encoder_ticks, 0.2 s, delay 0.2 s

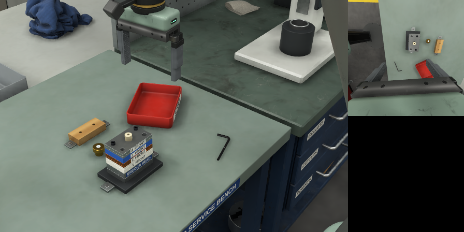R joints -9 17 -14 94 4 70 78, 534 -22 278, -1 0 -100, 99 11 -1, 110. Torso joints 571. Camera -35 583 741, 53 -63 -58, -77 -64 0
1944,2243,1884,3119,2097,2840,2931,110,571

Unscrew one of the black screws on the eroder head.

1887,2323,1803,3111,2159,2781,3417,110,571
